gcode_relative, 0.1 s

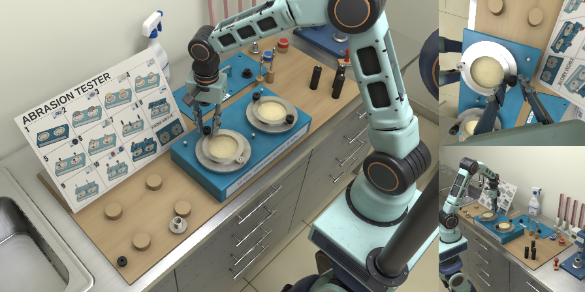R 499 130 141, -1 0 -100, 87 50 -1, 33. Base. Camera -91 670 1002, 46 -46 -76, -70 -72 1

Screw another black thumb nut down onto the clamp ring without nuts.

G91 G1 X0.6 Y-0.3 Z0.2 A0.3 B0.0 C12.5 S33.1
